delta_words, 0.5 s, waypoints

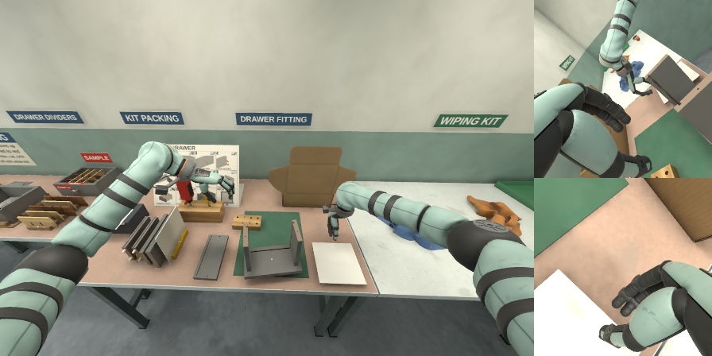R 251 576 417, -2 85 -53, 3 53 85, 21, tips 13 23 105, 17 56 105, 3 56 105. L -141 375 410, 27 96 2, -96 27 -10, 40, tips 13 -13 104, 17 -66 105, 4 -65 105. Base. Camera 630, 0 59 81, 100 0 0

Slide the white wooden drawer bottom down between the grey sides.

R left 2 down 35 near 4 tipaway 0 close 1t500500500i500500499m500500500 L right 0 open 1t500500500i500500500m500500500 B500500500
